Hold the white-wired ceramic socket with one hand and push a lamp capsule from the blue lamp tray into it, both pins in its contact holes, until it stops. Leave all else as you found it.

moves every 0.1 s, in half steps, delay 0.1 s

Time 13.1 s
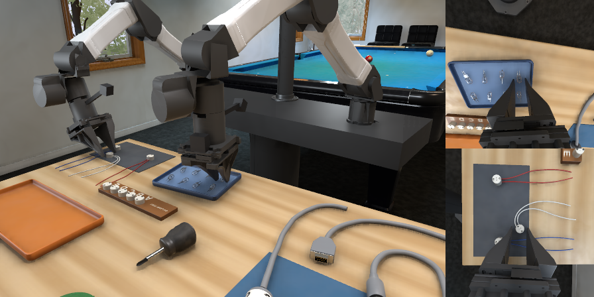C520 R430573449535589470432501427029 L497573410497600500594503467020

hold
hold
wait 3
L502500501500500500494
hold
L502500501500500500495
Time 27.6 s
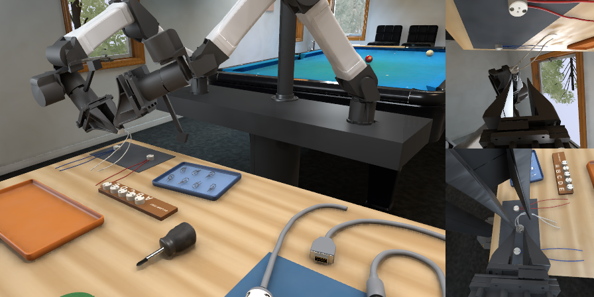C520 R437558452562569464434521427015 L439549451407533518483506402029

R480516480501502535500 L572442490
R480516478502502541500 L571448487
R484512476502500541500 L563456488
R484506473501500543500 L553464493500502500500
R481502473499500541500 L541476498
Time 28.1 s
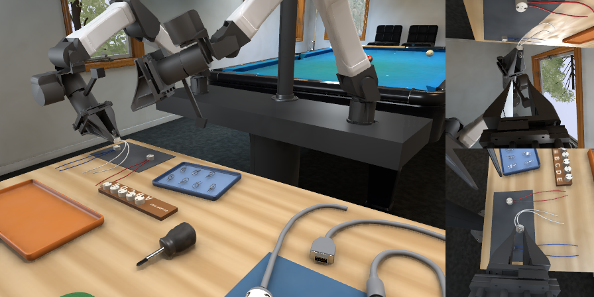C520 R435563450552578465432514428015 L450540450407532519483507402029

R481504479497498537500 L528486501
R475524492500498531500 L517494501
R471544504502498523500 L509498502
R467550514 L507496501500500500500
R469550515502500510500 L506496500
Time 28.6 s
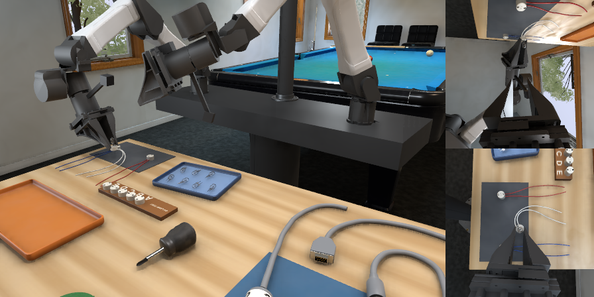C520 R433568447539586467432503427015 L454537449407532519482507402029

R477548515502500504500
R487546515501500498500
hold
hold
R504526508
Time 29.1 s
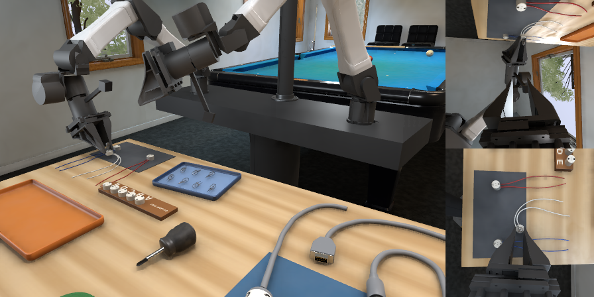C520 R429571448536587466431500427015 L454537449407532519482507402029

R502518504501500498500
R502516504
R502514504
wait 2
R502516501500500500500
R500516500499500502500
R498514499
R497510497
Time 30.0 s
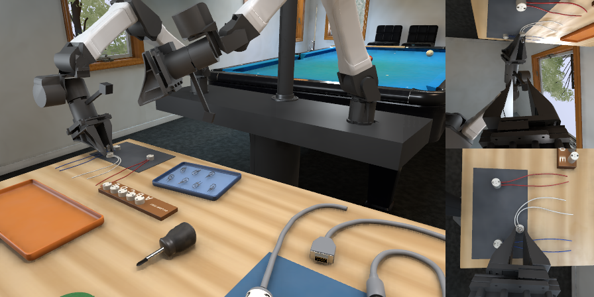C520 R430572448536587466432500427015 L454537449407532519482507402029

hold
R499508502
hold
hold
hold
R495508503503500503500
R492508504503500505500
R492508504505500507500
hold
R495506503505500504500
R496504502503500503500
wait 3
R494492495499502504511
R491482489496502505500
R492480491
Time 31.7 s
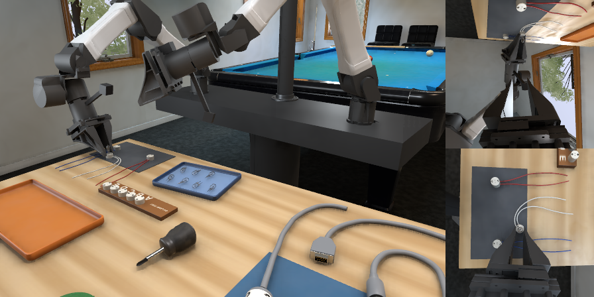C520 R430572448535587466432499427022 L454537449407532519482507402029

R494478495
R493470502497500503500
R491460511499498502513
R490444518500496500500
R486426522498496499500
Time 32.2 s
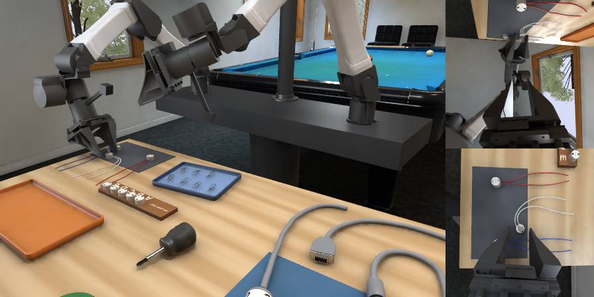C520 R429572449536587466432500427039 L454537449407532519482507402029

R476408525496496499500
R467398527
R463394529490498502500
R464400533
R468408531
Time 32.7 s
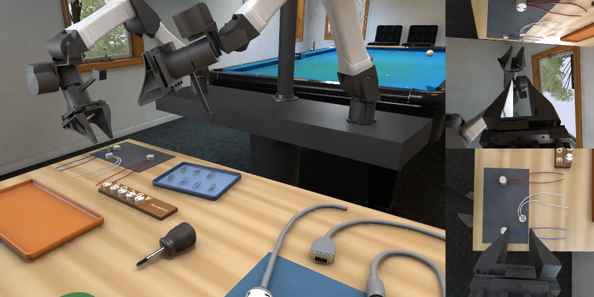C520 R425563454537587468432501427039 L454537449407532519482507402029

R472416526493498502500
R472424521493498502500
R474430515492500504500
R479438509
hold
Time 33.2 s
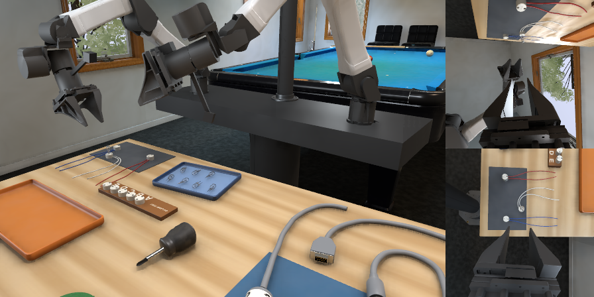C520 R419555458536587467432500427039 L454537449407532519483507402029

hold
hold
hold
hold
hold
